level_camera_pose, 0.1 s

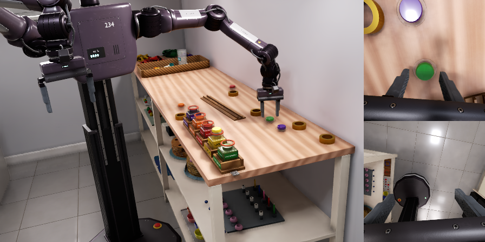R -337 278 929, 0 100 0, -87 0 -50, 110. L 350 599 1519, 0 100 0, -100 0 4, 55. Base. Camera 639, -4 36 93, 100 10 0
R416570482500600500413500450110 L587650630500600500400500504055 B500500500

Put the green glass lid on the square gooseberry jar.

L588652630500600500400500505055
